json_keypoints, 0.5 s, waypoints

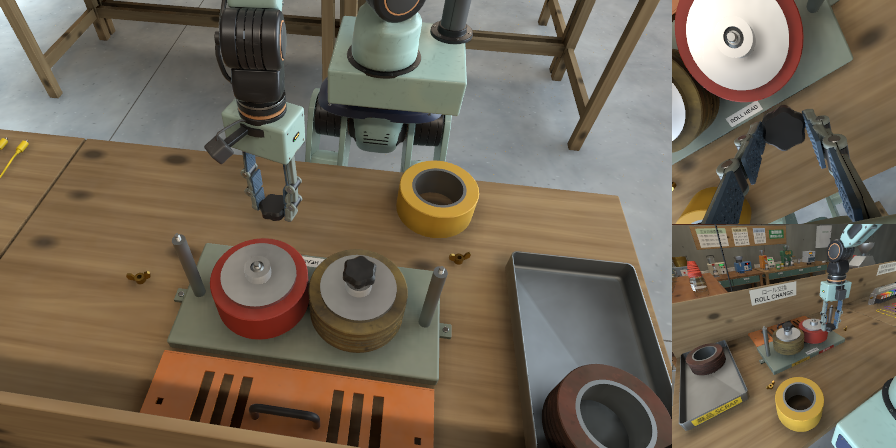R 415 -141 155, 1 -1 -100, -26 -96 1, 47. Base. Camera 909 30 729, -63 -9 -77, -15 99 1
{"arm": {"points": [414.4, -139.6, 275.3, 424.1, -108.4, 155.1, 406.5, -172.7, 155.5]}, "base": [0.0, 0.0, 0.000]}

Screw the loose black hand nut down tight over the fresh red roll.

{"arm": {"points": [497.1, -143.6, 304.5, 499.2, -115.0, 184.6, 496.7, -171.4, 184.4]}, "base": [0.0, 0.1, 0.000]}
